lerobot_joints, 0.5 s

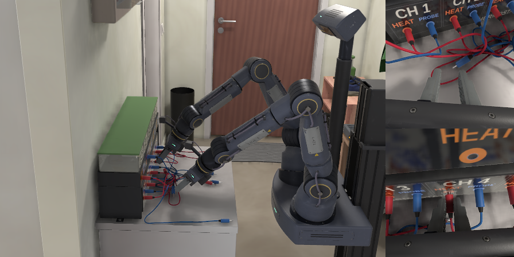R joints -32 42 -19 88 -35 28 43, 627 -80 46, 57 -1 -82, -1 -100 0, 11. L joints -10 17 -11 114 17 12 -46, 532 175 64, 60 -28 -74, -42 -91 0, 26. Torso joints 346. Base. Camera 471 1699 858, 1 -93 -36, -100 -2 1
{"right_j1.pos": -32.1, "right_j2.pos": 41.9, "right_j3.pos": -19.1, "right_j4.pos": 87.8, "right_j5.pos": -35.3, "right_j6.pos": 27.9, "right_j7.pos": 43.2, "right_grip.pos": 10, "left_j1.pos": -10.4, "left_j2.pos": 17.4, "left_j3.pos": -11.3, "left_j4.pos": 113.8, "left_j5.pos": 16.7, "left_j6.pos": 12.3, "left_j7.pos": -46.2, "left_grip.pos": 24, "t1.pos": 346.3, "forward.pos": 0.0, "left.pos": 0.0, "turn_left.pos": 0.0}

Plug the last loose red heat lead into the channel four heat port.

{"right_j1.pos": -30.3, "right_j2.pos": 43.4, "right_j3.pos": -17.9, "right_j4.pos": 84.7, "right_j5.pos": -34.5, "right_j6.pos": 28.9, "right_j7.pos": 41.6, "right_grip.pos": 0, "left_j1.pos": -10.3, "left_j2.pos": 17.6, "left_j3.pos": -11.2, "left_j4.pos": 113.6, "left_j5.pos": 16.7, "left_j6.pos": 12.4, "left_j7.pos": -46.3, "left_grip.pos": 24, "t1.pos": 346.3, "forward.pos": 0.0, "left.pos": 0.0, "turn_left.pos": 0.0}
